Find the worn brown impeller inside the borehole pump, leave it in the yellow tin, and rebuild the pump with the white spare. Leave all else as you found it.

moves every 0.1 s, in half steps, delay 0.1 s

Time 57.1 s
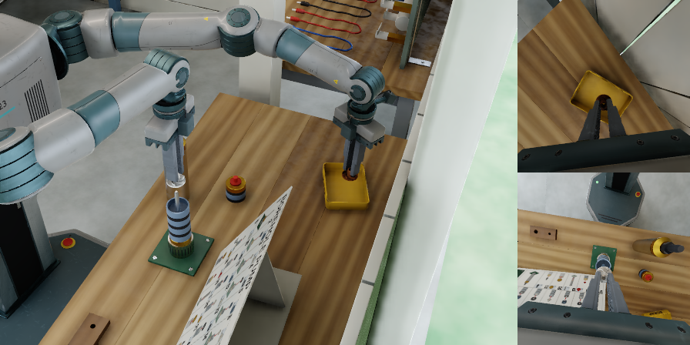C544 R460741500500600500535500594015e406672434 L565785552500600500563500422015e491709596

hold
hold
hold
hold
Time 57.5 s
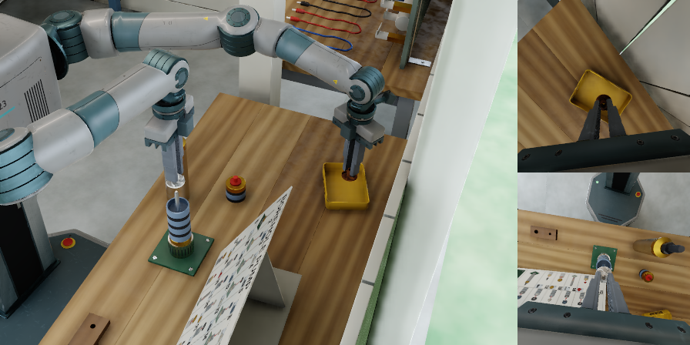C544 R460741499500600500535500594015e406672433 L565785552500600500563500422015e491709595

R498512498 L492516501
R498524498 L488536503
R498532498 L487556505
R498530500 L487560505
R498526500 L490554503
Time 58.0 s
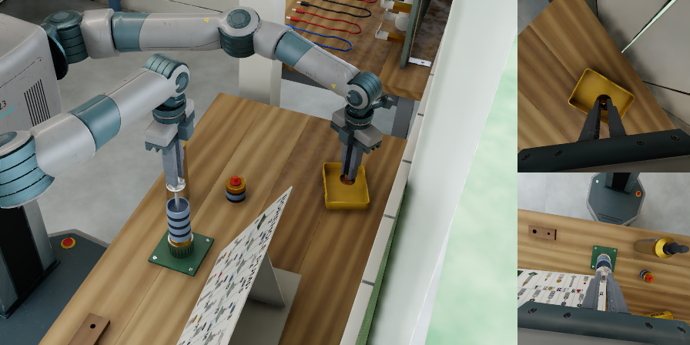C544 R460745499500600500535500594015e407675433 L563792552500600500563500422015e492713598

R496524500 L492542501
R496520498 L494524501
R498518498
R498512498 L496500500
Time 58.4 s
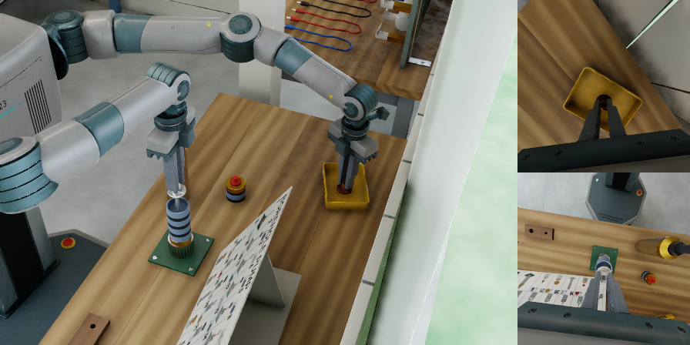C544 R460750499500600500535500594015e408677432 L563799553499600500563500422015e492716598

hold
hold
hold
L496498498500500500524
